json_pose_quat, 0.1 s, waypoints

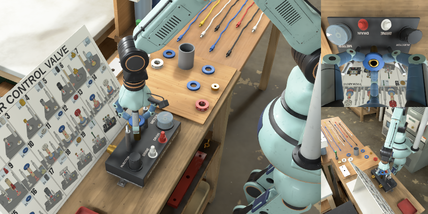R 405 287 121, 0 1 -100, 51 86 0, 41, tips 0 -31 133, 24 14 132, -24 13 132. Base. Camera -49 1047 1067, 31 -63 -71, -89 -45 1
{"arm": {"position": [0.405, 0.287, 0.121], "rotation": [0.002, -0.262, -0.965, -0.002], "gripper": 0.041, "thumb": [0.000, -0.031, 0.133], "index": [0.024, 0.014, 0.132], "middle": [-0.024, 0.013, 0.132]}, "base": [0.000, 0.000, 0.000]}

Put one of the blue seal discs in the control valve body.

{"arm": {"position": [0.405, 0.287, 0.065], "rotation": [0.001, -0.261, -0.965, 0.000], "gripper": 0.027, "thumb": [0.000, -0.026, 0.131], "index": [0.017, 0.009, 0.129], "middle": [-0.017, 0.009, 0.129]}}
